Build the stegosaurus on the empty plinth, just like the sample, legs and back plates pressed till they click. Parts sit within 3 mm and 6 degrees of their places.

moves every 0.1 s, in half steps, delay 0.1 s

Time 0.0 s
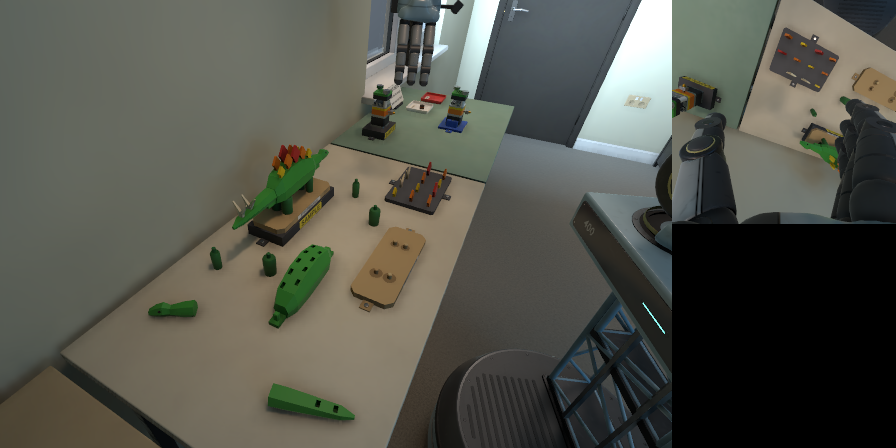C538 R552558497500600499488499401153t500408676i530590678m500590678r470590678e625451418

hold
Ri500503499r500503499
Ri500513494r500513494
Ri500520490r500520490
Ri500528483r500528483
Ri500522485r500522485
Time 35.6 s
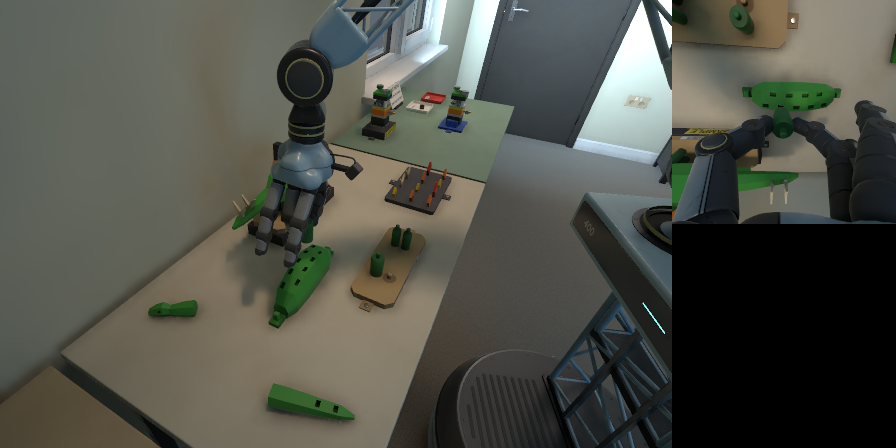C538 R493604388497600495454494412021t500475674i530600675m500519677r470600675e580460392

R616480490
R616494490
R613510490
R599528493
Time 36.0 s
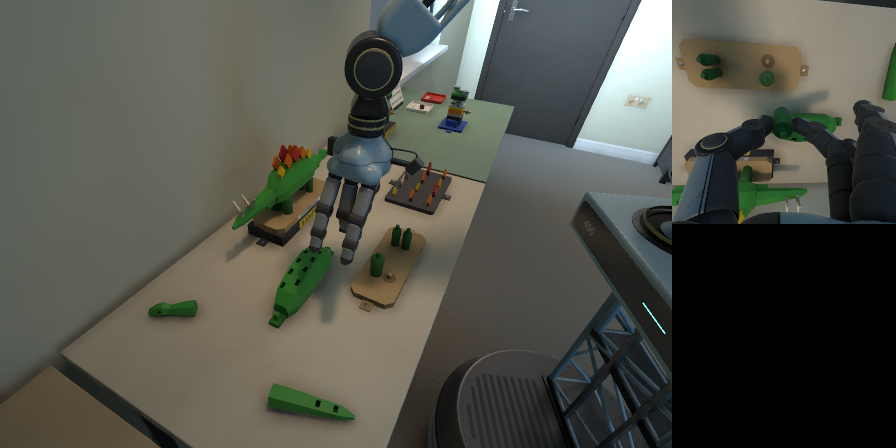C538 R518601386497600495454494412021t500475674i530599675m500519677r470599675e597449387

R580544493
R559560495
R541570497
R523568499
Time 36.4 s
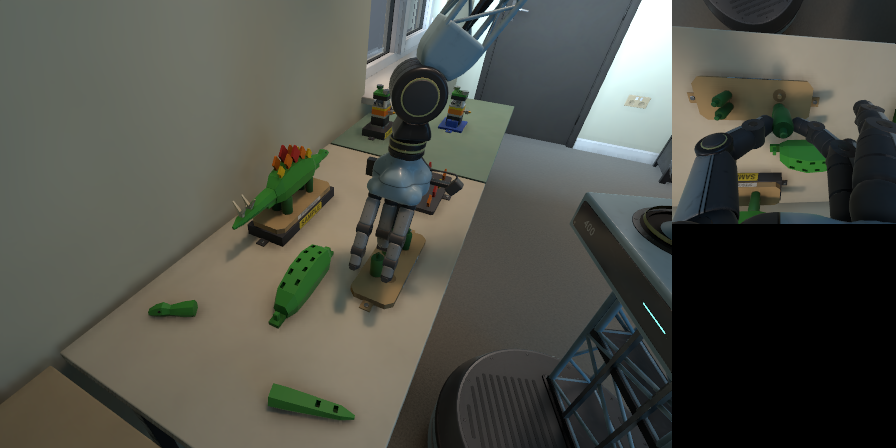C538 R533611385497600495454494412021t500475674i530599675m500519677r470599675e602447386

R510558498
R504540498
R503524500
R501510501
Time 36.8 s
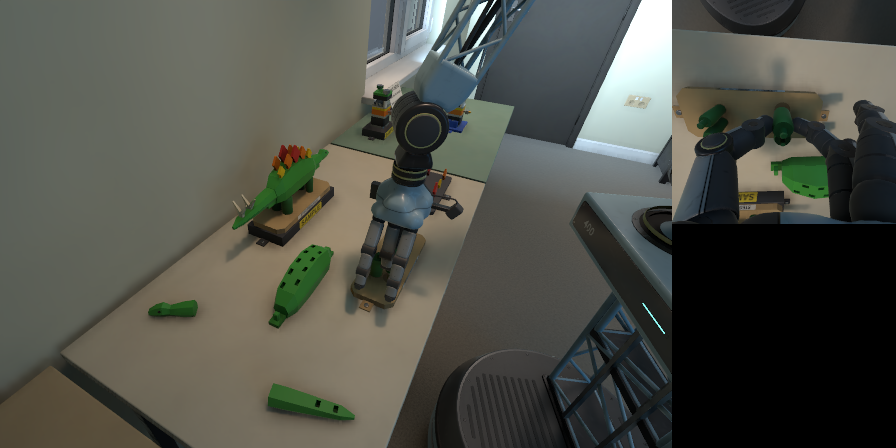C538 R535622384498600495453494412021t500475674i530599675m500519677r470599675e593452389

hold
R499500499
hold
hold
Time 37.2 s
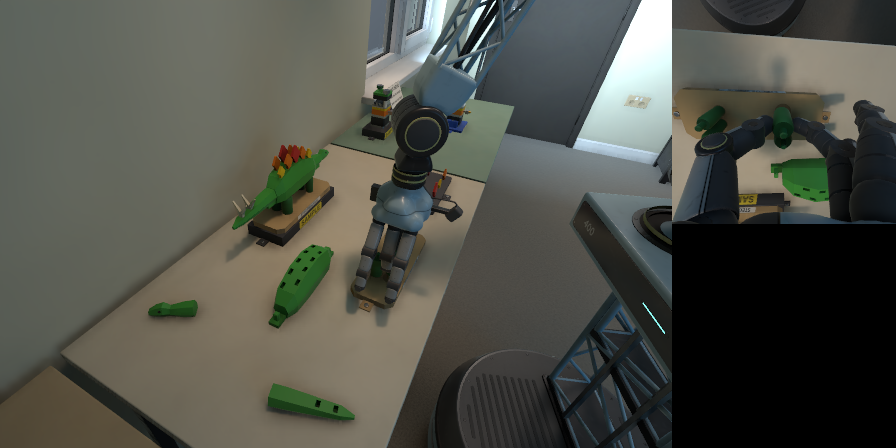C538 R535623384498600495454494412021t500475674i530599675m500519677r470599675e592452390

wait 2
R497502500
R494506497
R496510499
R499512499
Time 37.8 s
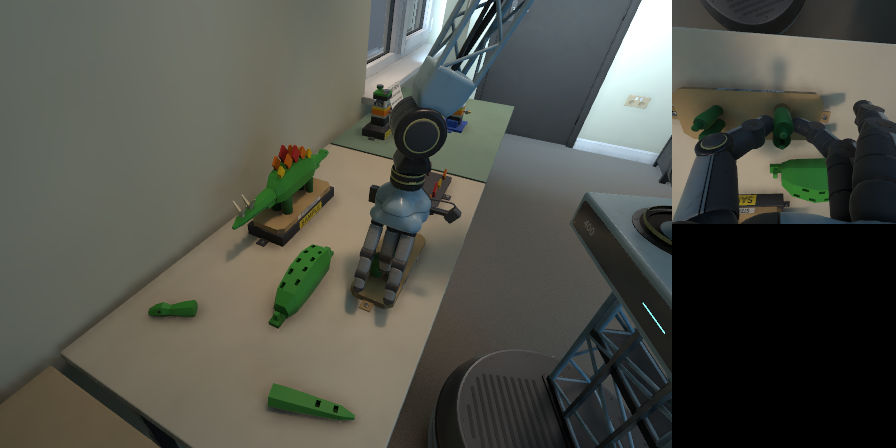C538 R534623384498600495454494412021t500475674i530599675m500519677r470599675e591453390

R500514500
R500518500
R500522500
R500524500
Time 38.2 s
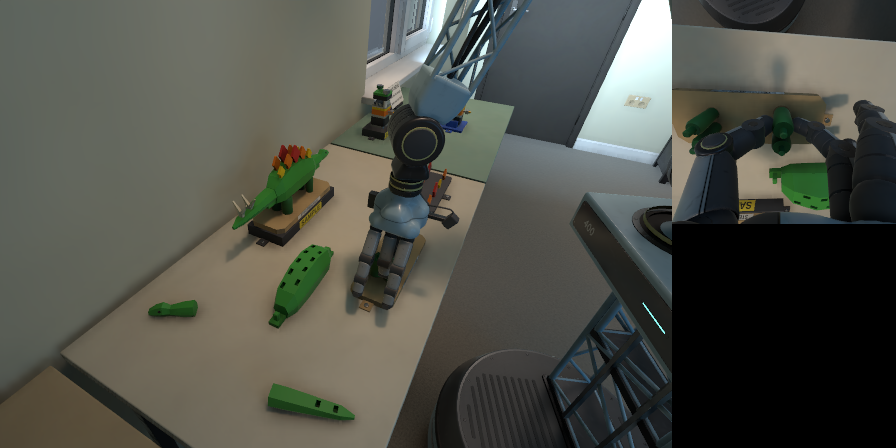C538 R534627384498600495453494412021t500475674i530599675m500519677r470599675e588454390

R500524500
R499528499
R499528499
R499526499
R499516499
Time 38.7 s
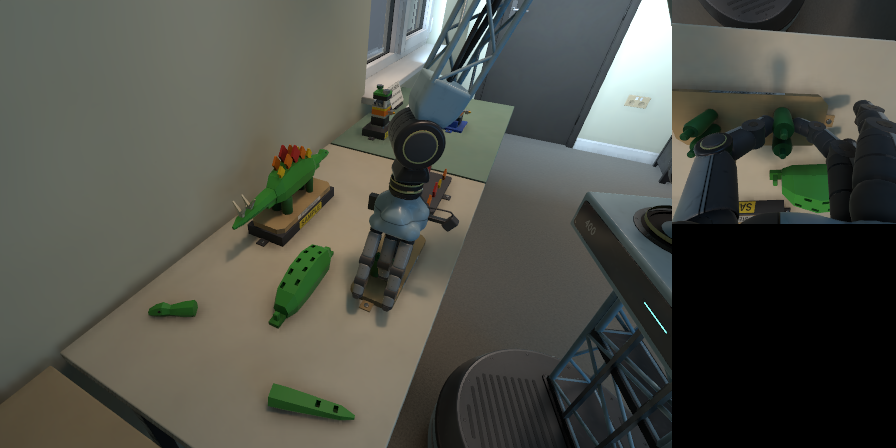C538 R534628384497600495453494412020t500476674i530599675m500519677r470599675e586455390

R499506499
R499506499
hold
hold
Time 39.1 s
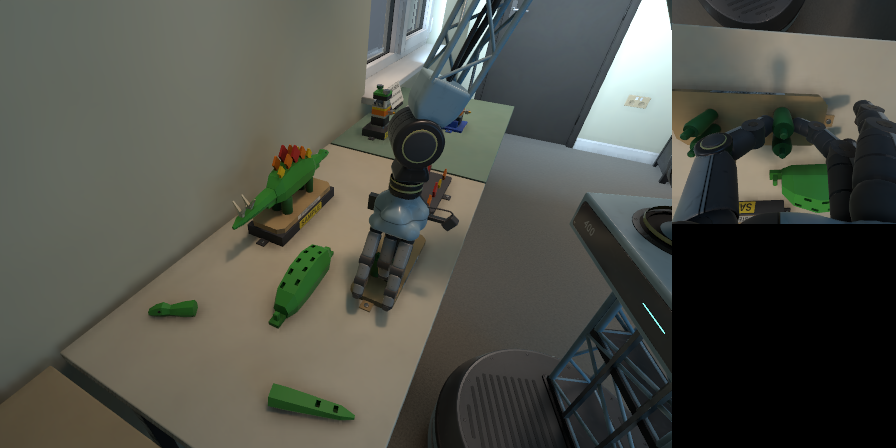C538 R534627384498600495453494412020t500476674i530599675m500519677r470599675e587455390

R499506499t500520492m500468485
R499504499t500501500m500499500
R499502499t500499500m500500501
hold
R500500500t500500499m500499500
R500498500m500500499
R500488500t500496500i500502499m500504499r500502499
R499476499500498500500t500490501i500513492m500512499r500513492
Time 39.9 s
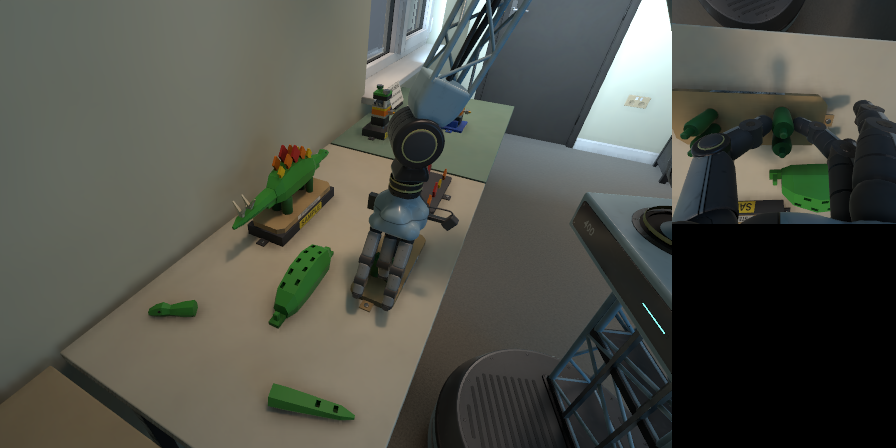C538 R534627384498600495453494412026t500472674i530599675m500522678r470599675e587455390

R493454499500492500500t500483502i500519488m500516500r500519488
R483440501499484499500t500484501i500518488m500515500r500518488
R460440499500460500500t500486501i500512491m500513501r500512491
R438452497500438500500t500488500i500507494m500511500r500507494
